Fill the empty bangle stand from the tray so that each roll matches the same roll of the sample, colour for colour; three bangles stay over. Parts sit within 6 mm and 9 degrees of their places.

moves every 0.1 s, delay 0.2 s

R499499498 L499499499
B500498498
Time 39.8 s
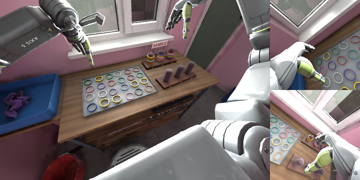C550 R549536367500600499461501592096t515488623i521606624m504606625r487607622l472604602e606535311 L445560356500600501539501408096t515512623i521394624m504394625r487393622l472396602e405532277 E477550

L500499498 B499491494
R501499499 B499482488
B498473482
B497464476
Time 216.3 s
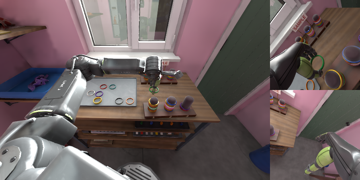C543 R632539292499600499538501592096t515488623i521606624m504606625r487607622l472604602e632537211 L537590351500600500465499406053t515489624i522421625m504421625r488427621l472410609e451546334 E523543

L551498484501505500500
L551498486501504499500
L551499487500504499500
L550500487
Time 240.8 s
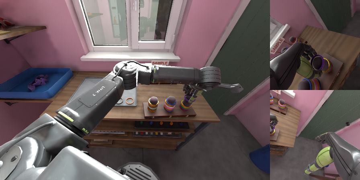C543 R632539292499600499538501592096t515488623i521606624m504606625r487607622l472604602e632537212 L582595339500600500456500410053t515487624i521419625m504419625r488425622l472423609e494548323 E523543

L498517499
L498510500
L498504500
hold
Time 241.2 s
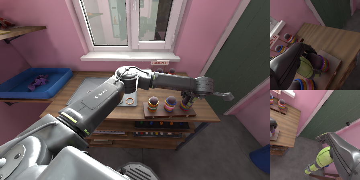C543 R632539292499600499538501592096t515488623i521606624m504606625r487607622l472604602e632537212 L582605339500600500455500410053t515487624i521419625m504419625r488425622l472423609e494553324 E523543

hold
L499499500t500494500i500503500m500502500
Lt500501500i500501500m500501500
L499498499t500502500i500498500m500498500r500498500l500498500
L499496499t500504500i500495500m500495500r500495500l500495500
L499488499t500510500i500489500m500489500r500485500l500487500
L497476500t500509500i500491500r500486500l500485498
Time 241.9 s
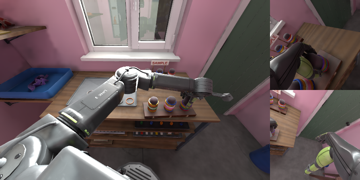C543 R632539292499600499538501592096t515488623i521606624m504606625r487607622l472604602e632537212 L582605339500600500456500410056t515490624i521418625m504419625r488424622l472422609e494553324 E523543

L492462501t500506500r500489500
L484455503t500501500
L469460506
L455471510499499500500
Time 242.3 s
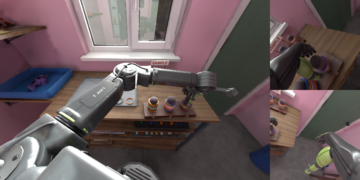C543 R632539292499600499538501592096t515488623i521606624m504606625r487607622l472604602e632537212 L580594340500600500456500410075t515498624i521409625m504409625r488409622l473410609e490546325 E523543

L447481512499498500500e455495517
L444488512500498501500
L444494512500498501500
L444497512499497501500
